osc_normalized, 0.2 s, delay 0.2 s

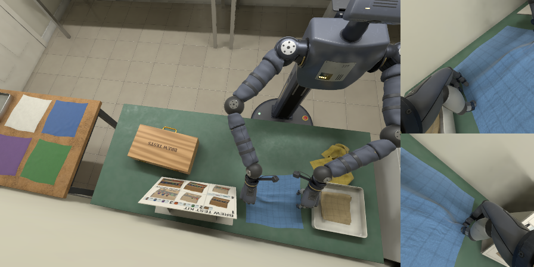R 692 -288 815, -1 0 -100, 100 -2 -1, 0, tips 15 38 125, 17 51 126, 7 45 63, -10 43 56, -22 42 51. L 666 -46 817, 0 -9 -100, -100 5 0, 26, tips 15 -18 124, 15 -75 125, 7 -43 74, -10 -40 66, -21 -39 60. Base. Camera 782 -423 1960, -33 -15 -93, -16 98 -10

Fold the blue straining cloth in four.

[0.000, 0.000, 0.000, 0.000, 0.000, 0.000, 1.00, 0.000, 0.000, 0.000, 0.000, 0.000, 0.000, 0.000, 0.000, 0.000, 0.000, 0.000, 0.000, 0.000, 0.000, 0.000, -0.001, 0.000, -0.024, 0.000, 0.000, 0.000, 0.46, 0.000, 0.000, 0.000, 0.000, 0.000, 0.000, 0.000, 0.000, 0.000, 0.000, 0.000, 0.000, 0.000, 0.000, 0.000, 0.000, 0.000, 0.000]
